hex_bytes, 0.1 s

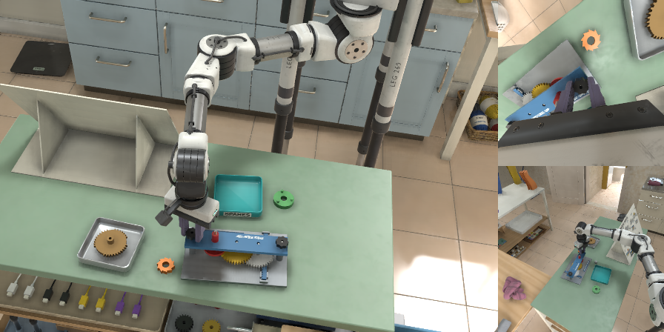R -67 1066 810, 0 100 1, -90 -1 43, 26. Base. Camera 2008, 4 72 69, 100 -6 0

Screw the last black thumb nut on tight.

7EE80380281381BAAAFFF800800800
